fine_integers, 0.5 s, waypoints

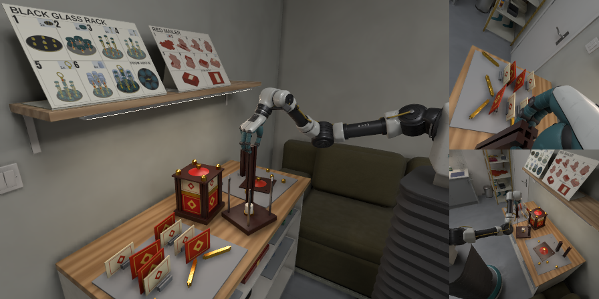R 483 -575 396, 2 -1 -100, 100 -3 2, 22, tips 15 29 124, 24 66 125, 7 66 125, -10 43 56, -22 42 51. Base. Camera 1170 91 724, -60 -73 -33, -77 63 0
48269,-57499,39559,22426,21766,103,2200,1522,2896,12366,2402,6577,12531,655,6615,12462,-994,4282,5555,-2182,4150,5080,0,0,0

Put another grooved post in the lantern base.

48278,-57566,37095,22462,21802,82,663,1922,5896,11166,2202,4977,12031,555,5115,11863,-1015,4225,5589,-2118,4065,5154,18,-14,1
